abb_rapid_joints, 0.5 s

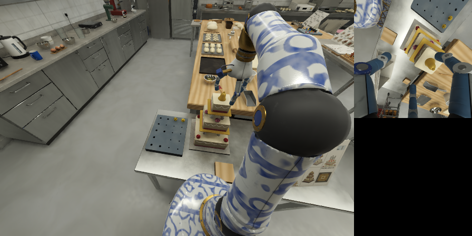R joints -21 11 -23 77 4 92 -4, 480 16 468, 2 -1 -100, 100 5 2, 102, tips 0 -59 147, 51 30 147, -51 29 147. Torso joints 579. Base. Camera 16 165 800, 64 12 -76, 18 -98 0
MoveAbsJ [-21.4,10.8,-23.3,76.7,4.0,92.4,-3.9], vmax, fine, tool0;
g_MoveTo 102.3;
Set_thumb [0.0,-59.2,146.9];
Set_index [51.3,29.8,146.8];
Set_middle [-51.1,29.3,146.8];
Set_torso [579.4];
Set_base [0.0,0.0,0.0];

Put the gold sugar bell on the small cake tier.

MoveAbsJ [-24.2,-0.4,-21.6,88.3,-0.5,91.5,0.1], vmax, fine, tool0;
g_MoveTo 110.0;
Set_thumb [0.0,-62.6,146.8];
Set_index [54.8,31.3,146.5];
Set_middle [-54.7,31.3,146.7];
Set_base [0.1,0.2,0.0];
